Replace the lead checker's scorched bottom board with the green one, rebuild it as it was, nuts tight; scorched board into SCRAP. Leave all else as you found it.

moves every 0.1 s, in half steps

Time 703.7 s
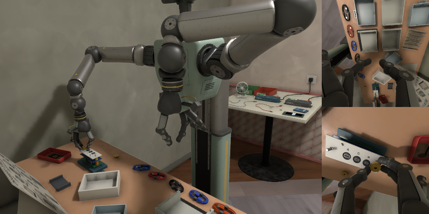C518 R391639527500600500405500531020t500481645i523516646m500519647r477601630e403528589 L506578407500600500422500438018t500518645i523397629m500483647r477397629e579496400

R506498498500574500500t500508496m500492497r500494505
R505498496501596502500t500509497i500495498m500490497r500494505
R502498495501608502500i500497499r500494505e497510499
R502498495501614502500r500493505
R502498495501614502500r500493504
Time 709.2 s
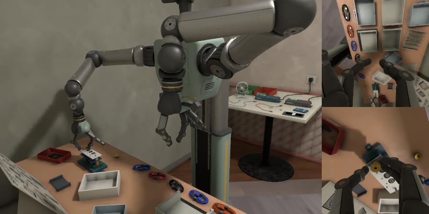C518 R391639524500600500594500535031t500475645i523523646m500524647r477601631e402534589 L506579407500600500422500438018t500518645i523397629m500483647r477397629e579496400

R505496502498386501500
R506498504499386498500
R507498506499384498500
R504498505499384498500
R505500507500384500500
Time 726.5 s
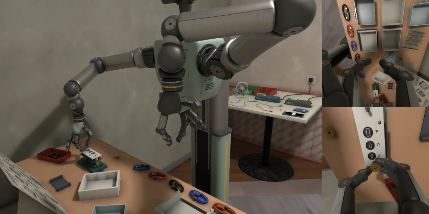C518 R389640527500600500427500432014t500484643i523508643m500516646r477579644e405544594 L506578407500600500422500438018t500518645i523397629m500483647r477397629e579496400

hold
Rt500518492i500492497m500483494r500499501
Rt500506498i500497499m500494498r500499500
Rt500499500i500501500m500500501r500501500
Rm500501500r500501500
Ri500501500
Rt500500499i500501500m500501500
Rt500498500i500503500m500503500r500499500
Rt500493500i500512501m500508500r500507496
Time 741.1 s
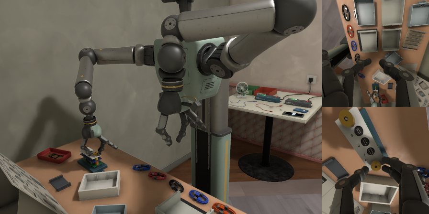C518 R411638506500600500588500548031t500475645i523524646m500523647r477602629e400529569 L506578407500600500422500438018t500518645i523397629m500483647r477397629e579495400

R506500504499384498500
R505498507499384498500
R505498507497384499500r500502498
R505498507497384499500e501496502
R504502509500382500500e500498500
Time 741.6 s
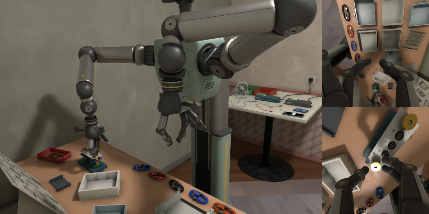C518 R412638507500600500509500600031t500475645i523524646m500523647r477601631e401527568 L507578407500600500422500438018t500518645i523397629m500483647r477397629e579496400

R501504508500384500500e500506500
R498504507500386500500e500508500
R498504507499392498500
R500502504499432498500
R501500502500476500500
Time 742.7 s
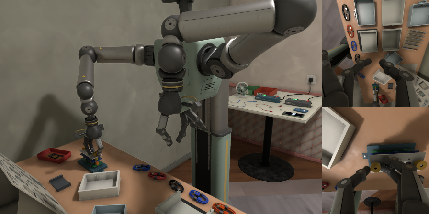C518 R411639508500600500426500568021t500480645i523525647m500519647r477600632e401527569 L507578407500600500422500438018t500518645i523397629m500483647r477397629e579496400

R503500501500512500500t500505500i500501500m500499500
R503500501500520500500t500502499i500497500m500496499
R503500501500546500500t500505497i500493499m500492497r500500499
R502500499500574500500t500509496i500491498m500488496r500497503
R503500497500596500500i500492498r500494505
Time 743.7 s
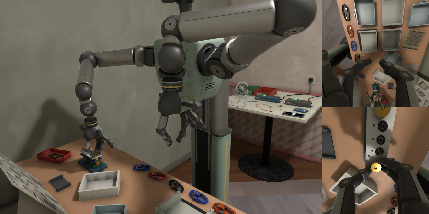C518 R411639506500600500564500577018t500483644i523514644m500518647r477587640e400534570 L506578407500600500422500438018t500518645i523397629m500483647r477397629e579496400

R497500499501616502500t500509497r500493504e500512500
R497500499501614502500r500494503
R496498501501614502500
R496500501501618502500r500496502
R496500501500618500500r500496502e501514504
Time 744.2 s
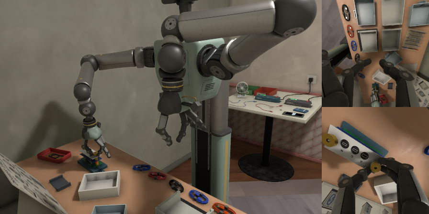C518 R410639506500600501598500479017t500483645i523514644m500518647r477580644e400538571 L506578407500600500422500438018t500518645i523397629m500483647r477397629e579496401

R497500503500618500500
R498500505501618502500
R498498505501618502500e500502500
R500500506501614502500e499492503
R500500506501616502500
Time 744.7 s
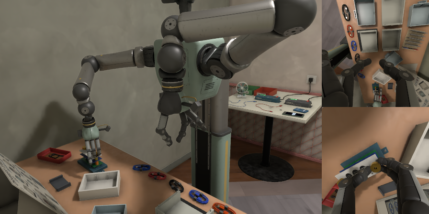C518 R409639507500600501536500407018t500483645i523514644m500518647r477578645e401540573 L506578407500600500422500438018t500518645i523397629m500483647r477397629e579496400

R500500506501616502500e501510508
R502500506501618502500e500496504
R504500505501618502500e499494498
R504500505501618502500
R506500504501618502500
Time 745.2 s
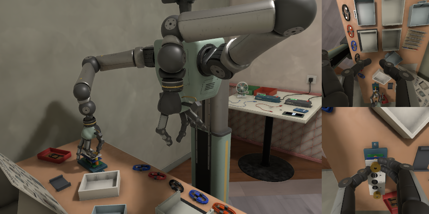C518 R409639508500600500426500433018t500482645i523514644m500518647r477578645e401541575 L507578407500600500422500438018t500518645i523397629m500483647r477397629e579496400

R506500504500608500500e501510504
R503500503500568500500
hold
R500500500500504500500
hold
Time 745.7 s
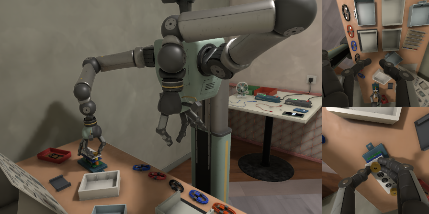C518 R410639509501600500405501468018t500482645i523514644m500518647r477578645e401542576 L507578407500600500422500438018t500518645i523397629m500483647r477397629e579496400

hold
R501500502500498500500t500507497m500491497
R500498500500496500500t500503499m500497499
R500498500500494500500t500499500m500501500
R501498502498490501500i500501500
R501498502498488501500t500499500i500502500m500501500
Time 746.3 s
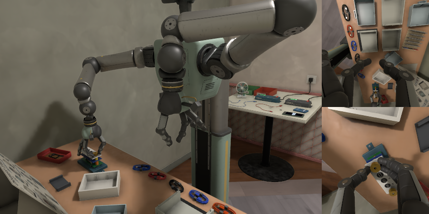C518 R410639508500600500407500464021t500481645i523514644m500519647r477578645e401542576 L506578407500600500422500438018t500518645i523397629m500483647r477397629e579496400

R501496502500480500500m500501500
R498494501500454500500t500497500i500504500m500503500
R497492499500426500500t500494500i500506501m500505500r500508496
R497492499500404500500t500494500i500506502r500514492
R499496498499390498500t500496500m500502499r500517489e498480488
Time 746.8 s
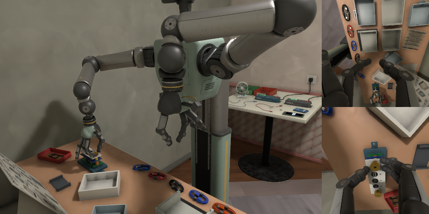C518 R409638508500600500438500421030t500476645i523520645m500523647r477584642e401540575 L506578407500600500422500438018t500518645i523397629m500483647r477397629e579496400

R499500496499386498500t500499500r500513491
R499498496500384500500i500502501r500511492
R500498496500384500500
R500498496499384498500r500505496e499484487
R503500497499384498500r500503497
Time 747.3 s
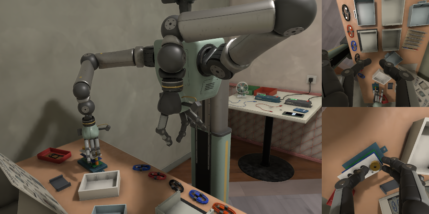C518 R409638507500600500530500405031t500475645i523523646m500524647r477600632e400536572 L506578407500600500422500438018t500518645i523397629m500483647r477397629e579496400

R503498497500384500500
R506500498500384500500r500502499e502484484
R506498498499382498500
R506498500499384498500e498480490
R507498502499382498500
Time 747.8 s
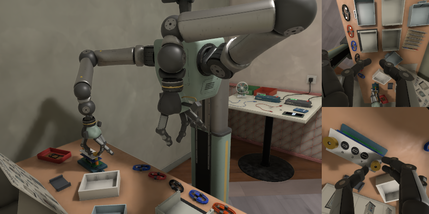C518 R410638506500600500600500495031t500475645i523523647m500524646r477603629e400531569 L507579407500600500422500438018t500518645i523397629m500483647r477397629e579496400

R507498502498386501500
R508498503498384501500e501480491
R506498504500384500500
R506498504499382498500
R505500507499384498500e500500504
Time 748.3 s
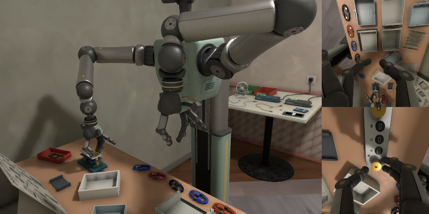C518 R411638506500600500551500586031t500475645i523523647m500524646r477603629e401526567 L507578407500600500422500438018t500518645i523397629m500483647r477397629e579496400

R503500507500384500500
R504502509500384500500e500506500
R501502508499382498500e500506504
R499504509499384498500e500500504
R498504507500390500500e498510507
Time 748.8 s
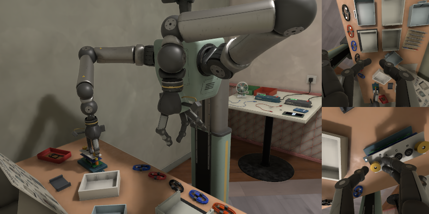C518 R412639508500600500448500585031t500475645i523523647m500524646r477603629e400527569 L507579407500600500422500438018t500518645i523397629m500483647r477397629e579496400

R500502504500430500500
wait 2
R500502500500500500500i500498500
hold
Rt500502500i500499500m500499500
R502502499499502498500t500506500i500500501m500495500
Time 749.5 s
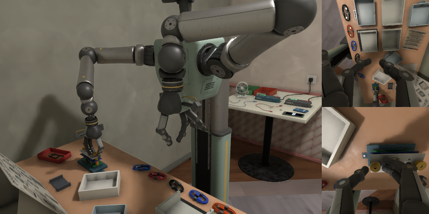C518 R411639508500600500424500565031t500475645i523525647m500524646r477603629e400528569 L507578407500600500422500438018t500518645i523397629m500483647r477397629e579496400

R502502499499504498500t500509500i500500501m500492500
R503502501500506500500t500511500i500499500m500489500
R501502502500510500500t500501499i500498499m500500499
R503502501499514498500t500502498i500495499m500498498r500498502
R503502501499520498500t500506496i500492498m500495497r500494505
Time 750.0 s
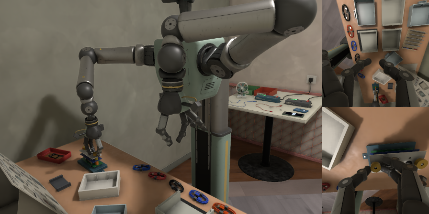C518 R411639508500600500429500570021t500481645i523524646m500520646r477602629e400529570 L506578407500600500422500438018t500518645i523397629m500483647r477397629e579496400

R502502499500546500500t500508496i500492498m500493497r500494505
R504500499500576500500t500509497i500491498m500492498r500494505
R503500497500598500500i500494499r500494505
R502500495500612500500i500496499r500494505
R500500496501614502500i500497500m500490498r500493505e501514497 Le496498501
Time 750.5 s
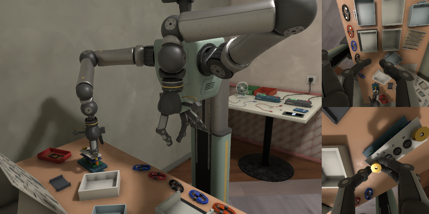C518 R412639507500600500493500600018t500484644i523516644m500520646r477594637e400533571 L507578407500600500422500438018t500518645i523397629m500483647r477397629e579496400

R500500496501616502500m500489497
R499500496501616502500
R497500497500618500500t500507498i500498500r500498501
R497500497498614501500e501514502
R496500500501614502500t500508498m500488497r500498501
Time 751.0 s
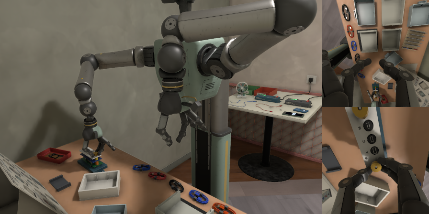C518 R411640505500600500586500552017t500484644i523513645m500519646r477588641e400537571 L506578407500600500422500438018t500518645i523397629m500483647r477397629e579495401

R496500501501614502500r500496502
R494500502501616502500
R495500504500616500500t500509497i500498499r500496502e501510502
R496500506500616500500r500496502
R498500505501616502500e499494498
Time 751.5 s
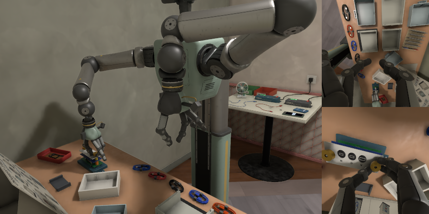C518 R409640506500600500586500448016t500484644i523513644m500517647r477583643e401541573 L506578407500600500422500438018t500518645i523397629m500483647r477397629e579496401

R500500506501616502500r500497502
R500500506501616502500
R503500507500616500500e500498500
R505500507500616500500i500499500r500500499e499490498
R504500505501616502500e501506502
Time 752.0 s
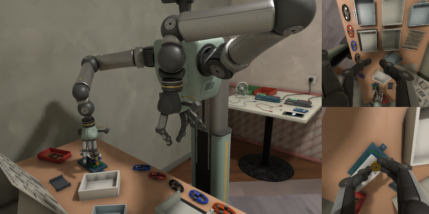C518 R408640507500600501504501400016t500484644i523512644m500517647r477580645e401540574 L506578407500600500422500438018t500518645i523397629m500483647r477397629e579495401

R506500504499616503500
R508500503499616503500r500498501e502514510
R507500502500616500500
R506500500500608500500
R506500498500568500500
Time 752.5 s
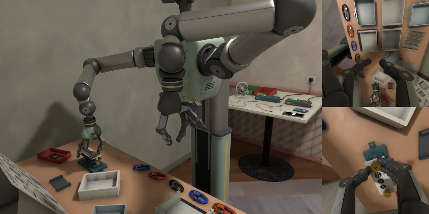C518 R410640509501600501410501457016t500484645i523512644m500517647r477578645e401544576 L506578407500600500422500438018t500518645i523397629m500483647r477397629e579495401

R503500497498526501500
hold
hold
R501500497500496500500t500507498m500492498
Rt500502499m500497499
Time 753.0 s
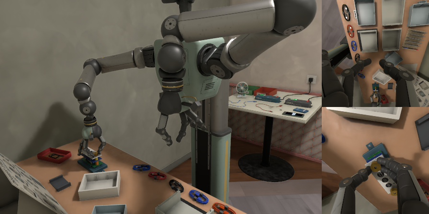C518 R410640509501600500405501468016t500484645i523512644m500517647r477578645e401544577 L506578407500600500422500438018t500518645i523397629m500483647r477397629e579495401

R500498496500492500500t500499500i500501500m500501500
R500498496498490501500
R501498497498486501500t500499500i500502500m500501500
R499496498500478500500
R499494496500454500500t500497500i500504500m500503500e496478491
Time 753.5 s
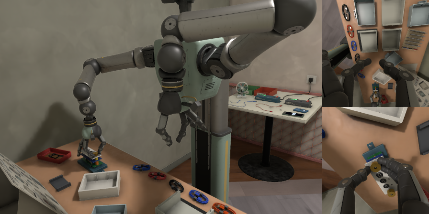C518 R410639509501600500410501457021t500481645i523514644m500520647r477578645e401544577 L506578407500600500422500438018t500518645i523397629m500483647r477397629e579495401

R497492497498426501500t500494500i500506501m500505500r500508496e495462487
R497492497498402501500t500493500i500507502m500504500r500514492e496466484
R497496499500390500500t500494500i500506502r500516491e498482484
R499498498499384498500t500498500r500514490
R499498496499382498500r500511491e499484485
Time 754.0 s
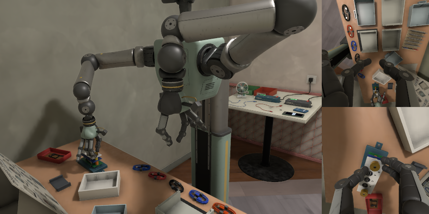C518 R409638507500600500466500406032t500474645i523521646m500524647r477593637e401537574 L507578407500600500422500438018t500518645i523397629m500483647r477397629e579495401

R500498496500382500500t500501500i500502500r500505496
R502498495500384500500
R503498497499384498500i500501500
R503498497499382498500r500504496
R506500498500384500500r500503497
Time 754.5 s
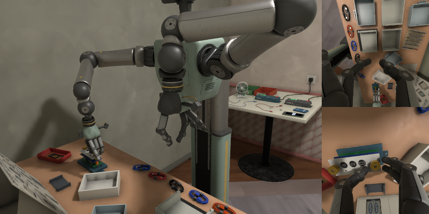C518 R409638506500600500569500427032t500474645i523523647m500524647r477600632e400533571 L507578407500600500422500438018t500518645i523397629m500483647r477397629e579496401

R506500498500386500500r500503497
R506498500499384498500r500503498e499480487
R506498500499382498500
R507498502498384501500r500503497
R508500503498384501500
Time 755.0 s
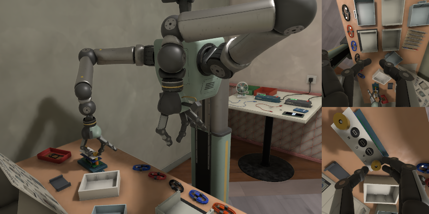C518 R411638505500600500593500538032t500475645i523523647m500524647r477601630e400529568 L506578407500600500422500438018t500518645i523397629m500483647r477397629e579495400

R507498506499386498500e502480489
R507498506499384498500e502486493
R505498507500384500500e500494500
R503500507500382500500e498506507
R501502508499386498500
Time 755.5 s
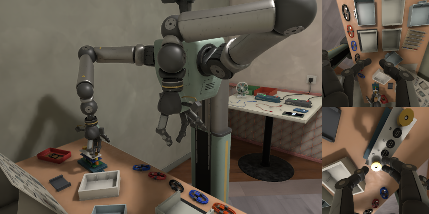C518 R412638506500600500509500600032t500475645i523523647m500524647r477603629e401527568 L507578407500600500422500438018t500518645i523397629m500483647r477397629e579495401

R501504508499384498500e500508504
R500504506500384500500e499506503
R498504507500392500500
R500502504499432498500
hold
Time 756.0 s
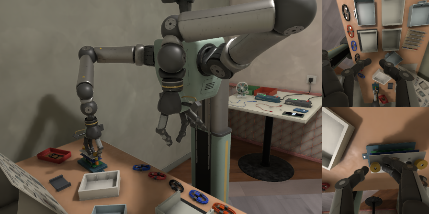C518 R411639508500600500425500566032t500475645i523525647m500524647r477603629e401527569 L507578407500600500422500438018t500518645i523397629m500483647r477397629e579495401

R503502501500496500500
Ri500497500
hold
Rt500502500i500498500m500497500
R502502499499502498500t500506500i500495500m500494500
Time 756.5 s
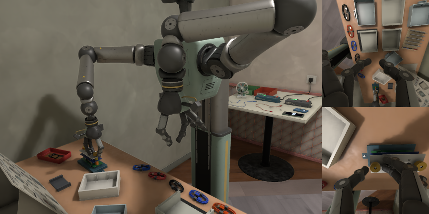C518 R411639508500600500424500565030t500475645i523525646m500523647r477603629e401527568 L506578407500600500422500438018t500518645i523397629m500483647r477397629e579495401

R502502499499504498500t500509500i500491500m500491500
R503502501499506498500t500511500i500488500m500494500
R504502500499510498500t500503500i500501500m500499500
R504504500499514498500t500504498i500497499m500496498r500499501
R505504502499520498500t500507496i500493497m500492496r500495505
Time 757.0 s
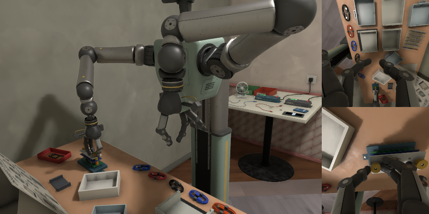C518 R411639507500600499428500570021t500481646i523524647m500520648r477603629e400527569 L506578407500600500422500438018t500518645i523397629m500483647r477397629e579495401

R505504502500546500500t500510495i500490497m500488495r500494505
R506502500500576500500m500489496r500494505
R506500498499598498500i500494499m500488497r500494505
R505500496499610498500i500498500m500487496r500494505e499516498 Le496500500
R500500496500618500500t500508498i500498500r500493505
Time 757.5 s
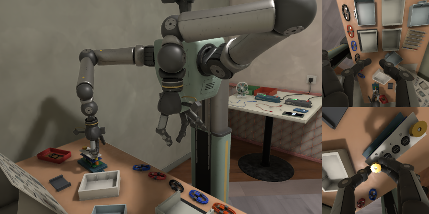C518 R412640507500600499492501600018t500483644i523516645m500519647r477595636e400531570 L507578407500600500422500438018t500518645i523397629m500483647r477397629e579496401

R500498496500618500500
R499500496500616500500
R497500497501618502500t500508497r500496502e500518496
R497500499501616502500i500499500m500487496r500495503
R497500499501616502500
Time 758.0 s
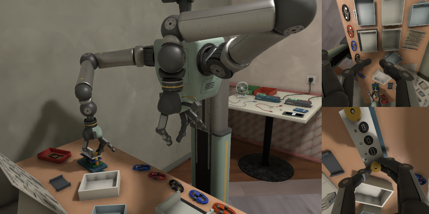C518 R411640505499600500590501543017t500483644i523514644m500518647r477586642e400536571 L506578407500600500422500438018t500518645i523397629m500483647r477397629e579495400

R496498501500616500500r500495503e501516502
R496498501500618500500
R497500503501618502500
R498500505501616502500e501512502
R500498504500614500500
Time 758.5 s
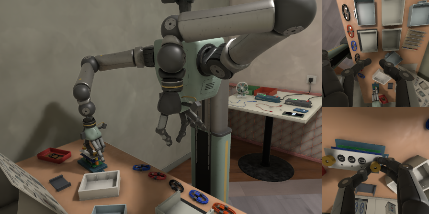C518 R409640506500600500579501439017t500482644i523514644m500517647r477582644e401540572 L506578407500600500422500438018t500518645i523397629m500483647r477397629e579496401

R500498504500618500500e500500500
R500500506501616502500e499494498
R502498506501616502500
R504498505501616502500e501508508
R504500505500618500500e500496500
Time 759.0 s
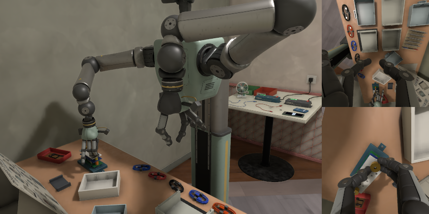C518 R409640507500600501493501400017t500482644i523514644m500517647r477582644e401541574 L506578407500600500422500438018t500518645i523397629m500483647r477397629e579495401

R506500504500618500500
R506498504501618502500e500506506
R508498503501616502500
R507500502501608502500
R506498500500570500500
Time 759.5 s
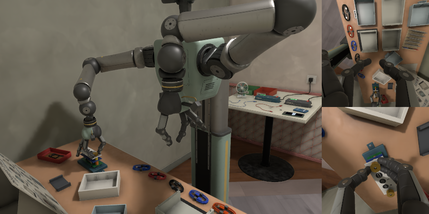C518 R410640509501600501407501464017t500482644i523514644m500517647r477582644e401543576 L506578407500600500422500438018t500518645i523397629m500483647r477397629e579496401

hold
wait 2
Rt500505499m500494499
R502498499498496501500t500499500m500499500
R502498499498492501500i500501500m500501500
R501498497500490500500
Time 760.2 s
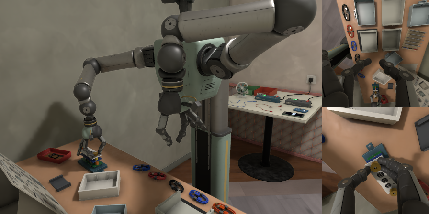C518 R410640509500600500406500466020t500481645i523514644m500518647r477582644e401543576 L506578407500600500422500438018t500518645i523397629m500483647r477397629e579496401

R501498497500488500500t500499500i500502500m500501500
R500496500500480500500i500502500m500501500e498488490
R498494501500454500500t500496499i500505500m500504499
R498492501500424500500t500496499i500503500m500504499
R497494499499402498500t500496499m500503500
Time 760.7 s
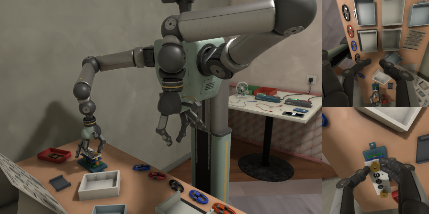C518 R409639508500600500424500435027t500478644i523518644m500522646r477582644e401541575 L507578407500600500422500438018t500518645i523397629m500483647r477397629e579496401

R497496499499392498500t500498500i500502501m500502500r500506497
R497498499500386500500i500503501r500511493e498486490
R499498496500382500500i500504502r500511493
R500498496499382498500r500512491e499484485
R502498495499382498500i500502501r500512491
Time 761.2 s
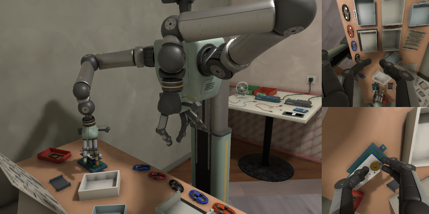C518 R409638507500600501521501402030t500476644i523522646m500524647r477593637e400537573 L506578407500600500422500438018t500518645i523397629m500483647r477397629e579496401

R502498495500386500500r500508494e499482481
R505500496500386500500t500499501i500501500
R506498498499384498500r500503497
R506498498499384498500i500501500e498482488
R506498500499384498500r500502498
